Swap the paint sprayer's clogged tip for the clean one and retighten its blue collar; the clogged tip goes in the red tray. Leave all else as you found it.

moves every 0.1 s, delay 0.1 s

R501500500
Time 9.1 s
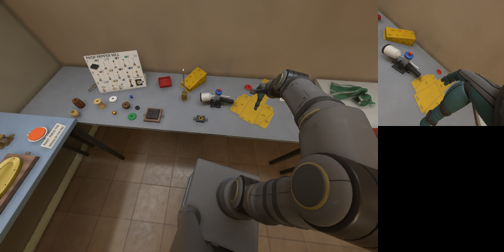C560 R577610348500600500529500596081t513490603i518589604m503590605e547543251 E517560

B502503502
B508510506
B516520512
B524530517
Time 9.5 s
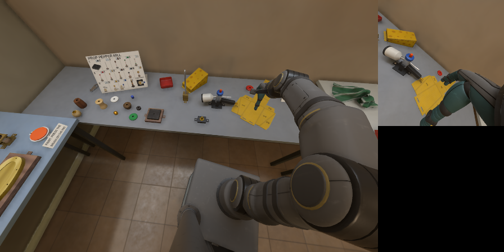C560 R574610351500600500529500596081t513490603i518589604m503590605e544542254 E517560

B531539522
R499500502 B536545526
B538549529
B539550530
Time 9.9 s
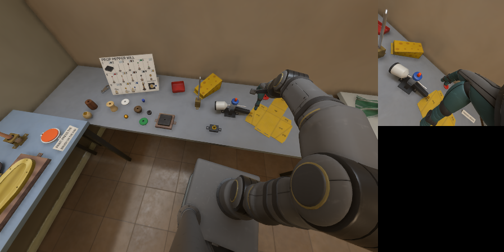C560 R571609356500600500526500597081t513490603i518589604m503590605e544542258 E517560

B539550529
B537547528
B533543525
B528536521
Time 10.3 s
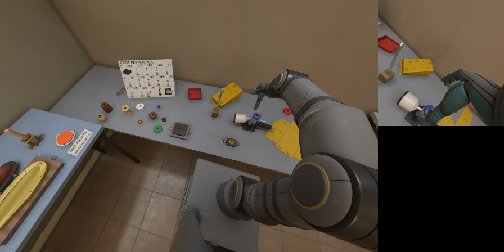C560 R572609352500600500528500596081t513490603i518589604m503590605e544542254 E517560

B521527516
B514517510
hold
hold
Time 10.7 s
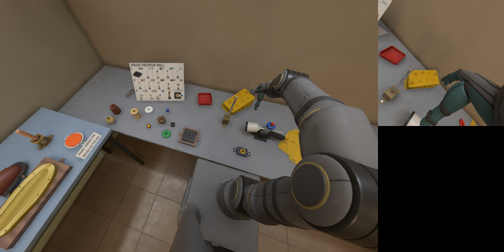C561 R576610349500600500529500596081t513490603i518589604m503590605e546543251 E517560

hold
hold
hold
hold
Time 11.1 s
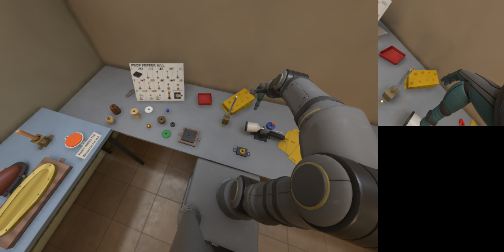C561 R576610349500600500529500596081t513490603i518589604m503590605e546543252 E517560

hold
E492498
E468494
E435487
E402481
E381476
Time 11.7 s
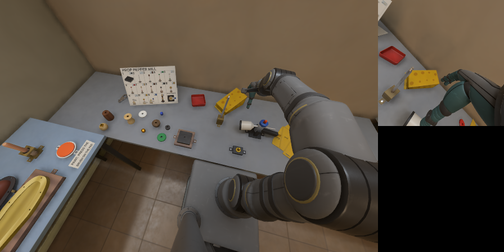C560 R568610353500600500523500597081t513490603i518589604m503590605e545543254 E508559

E377475
E392478
E423485
hold
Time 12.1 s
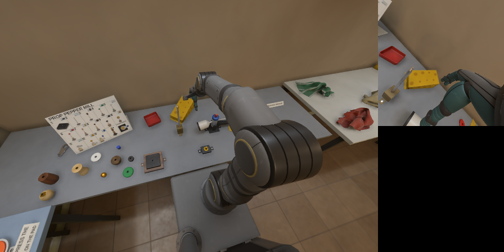C554 R508610369500600500475500597081t513490603i518589604m503590605e533543270 E480553

hold
hold
hold
hold
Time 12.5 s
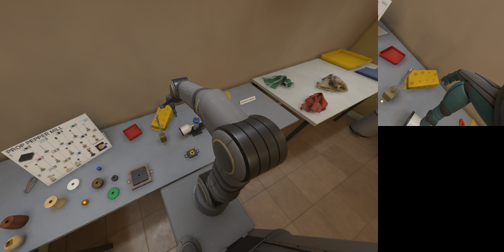C553 R483618367500600500457500590081t513490603i518589604m504590605e527551275 E474552

hold
hold
hold
Ri501500500
Rm501500500
Ri502500500m502500500
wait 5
R504499502500503500500t500505501i500492501m500494500
R509499504500508500500t500511501i500487501m500489500
R516499506500514500500t500508501i500494501m500488500
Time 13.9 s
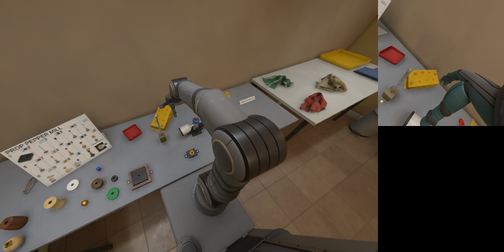C553 R484618367500600500459500591075t513495604i520581606m505584605e527551275 E474552

R521500508500518500500t500505500i500496500m500495500
R525500510500521500500t500502500i500500499m501500500
R527501511500523500500t500510501i500495500m500496500
R528501511500524500500t500502500i500499500m500498500
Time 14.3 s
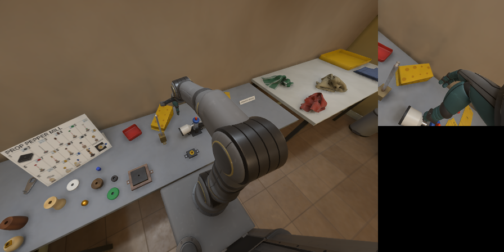C553 R491618370500600500479500598064t513502605i520577605m506578605e527551275 E474552

R528502511500525500500t500509501i500495501m500495500
R528502511500525500500t501520498i499489500m500490499
R528503511500525500500t500502500i500499500m500498500
R528503511500524500500t500492499i500504499m500504500
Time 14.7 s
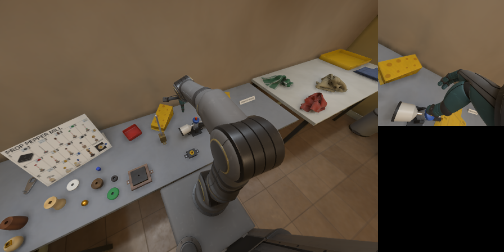C553 R500619373500600500506500600042t513516605i519569606m506570605e526551276 E474552

R528504511500524500500
R528504511500524500500m500503500
R528505510500524500500
R527506510500524500500
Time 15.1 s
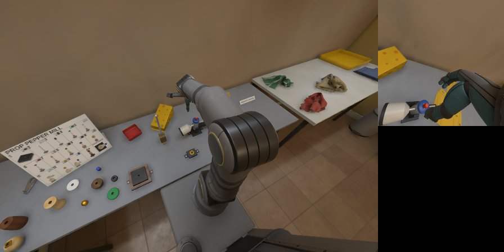C553 R508620376499600500532501595060t513503604i520576605m506576605e525551279 E474552

R525508510500523499500
R520508508500520499500
R515508506500515499500
R509506503500509500500
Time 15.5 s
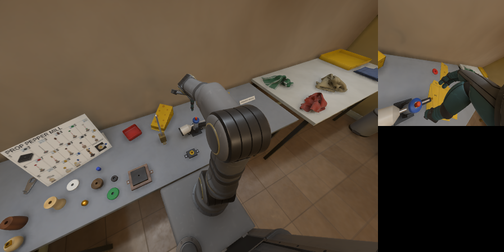C553 R515622379500600500552500585060t513503604i520576605m506576605e525551283 E474552

hold
R501501501501502500500
hold
hold
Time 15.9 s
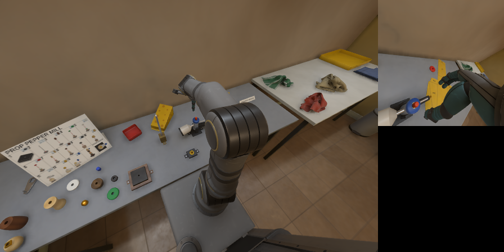C553 R516623379500600500556500583060t513503604i520576605m506576605e524551284 E474552

hold
hold
R500505501e500505501
R500513501e500513501
R501523500e500521501
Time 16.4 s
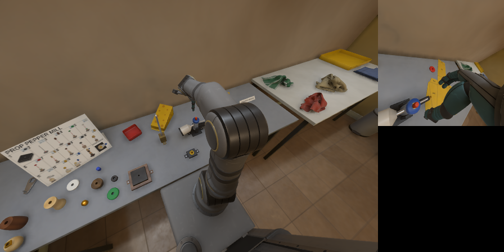C553 R516624379500600501556500583060t513503604i520576605m506576605e524552284 E474552

R501530500e500526502
R500532500e500528502
R500532501e500529502
R500530501e500529501
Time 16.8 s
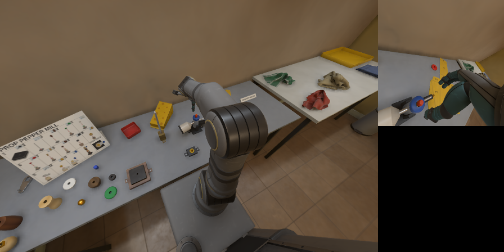C552 R510620379500600501555500584060t513503604i520576605m506576605e520548284 E474552

R500527501e500529500
R500520500e500527498
hold
hold
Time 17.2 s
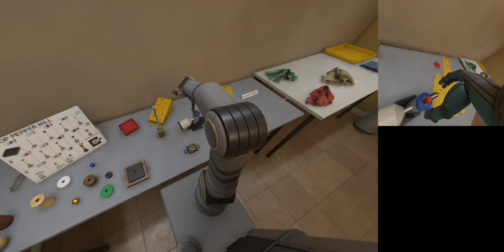C552 R511621378500600500555500583060t513503604i520576605m506576605e519549283 E474552

hold
hold
R501503501499503500500t500503500i500497500m500498500
R501506501499507500500t500505500i500495500m500495500
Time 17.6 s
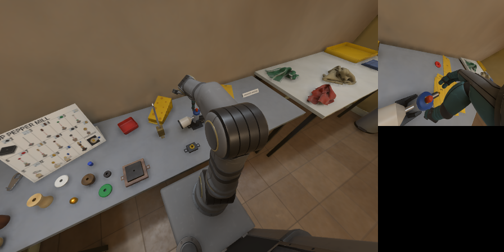C552 R513616378500600501555500584060t513503604i520576605m506576605e522544284 E474552

R500509501499512500500
R500512501500516500500t500506500i500497500m500498500
R500514501500519500500t500516499i500492500m500493499
R500516501500521500500t500501500i500499500m500499500
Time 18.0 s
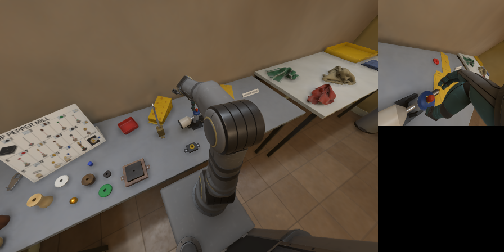C552 R513619379500600500565500576049t513509604i520570605m506571605e521545288 E474552

R500516501500519500500t500496500
R500516500500515499500
R500518500
R500518500500506500500
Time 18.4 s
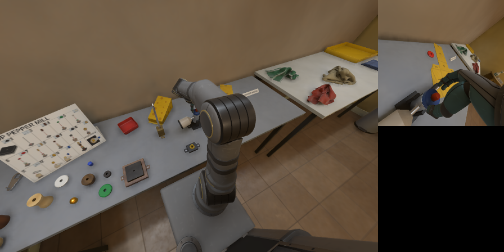C552 R513624379500600500579500562048t513509604i520570605m506570605e520546294 E474552

R500514500500512500500
R500508500500524500500
R500503501500540500500
R501501501500555500500
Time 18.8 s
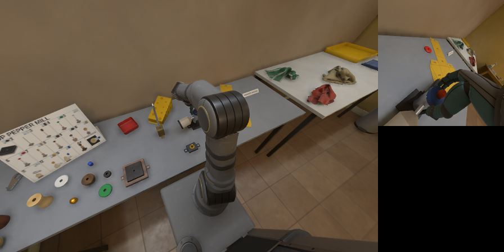C552 R513628379500600500588500548049t513508604i520570605m506570605e518548300 E474552

R500501501500564500500
R500501500499568500500
R500501500499569499500
R500500499499570499500
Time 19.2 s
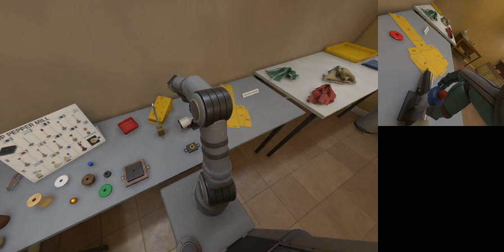C552 R508628379499600500598501481049t513508604i520570605m506570605e508556314 E474552

R500500499499570499500
R500499500499569499500
R500499500499560500500
R500499501500549500500
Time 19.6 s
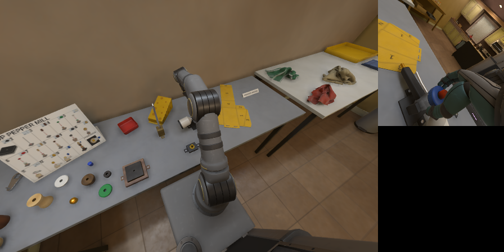C552 R508628378500600500558500418049t513508604i520570605m506570605e508567325 E474552

R500499500500532500500
R500500500e500506504
Re498503502
hold
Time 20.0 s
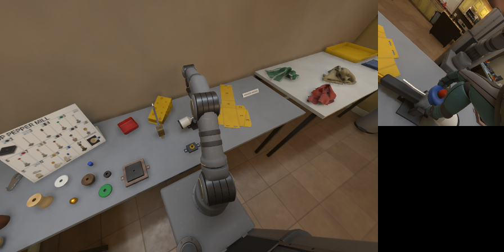C552 R508628378500600500526500403049t513508604i520570605m506570605e509570327 E474552

hold
hold
R500499500t500503500i500497500m500497500
R500499500500499500500t500506500i500495500m500495500
R500498500m500495500
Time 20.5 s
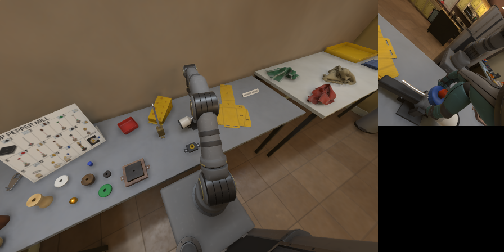C552 R508627378500600500525500403047t513509604i520568605m506569605e509569327 E474552

R499498500500498500500t500505500i500495500m500495500
R499499500500498500500t500504500i500496500m500495500
R500499500500496500500t500504500i500496500m500498500
R500499500500488500500t500505499i500498500m500497499
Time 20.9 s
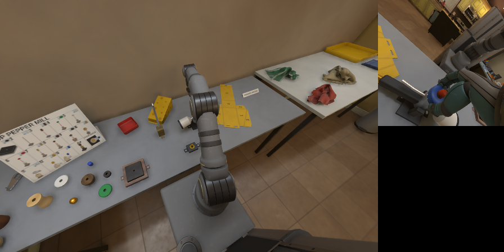C552 R508627378500600500527500404037t513514605i520564605m506564606e508569327 E474552

R500499500500477500500t501517497i499493499m500492498
R500500500500460500500t502528491i499487497m499486495
R500499500500445500500t502530490i499484497m499484495
R500499500500434500500t502531489i499483496m499483494
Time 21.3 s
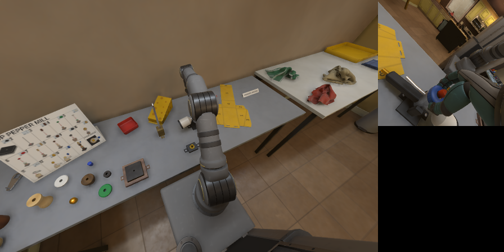C552 R508627378500600500552500415034t514517604i520563605m505563605e506565323 E474552

R501499499500429500500
R501499500500427500500m500484495
R500499500500427499500t501531489
R500499500500427499500
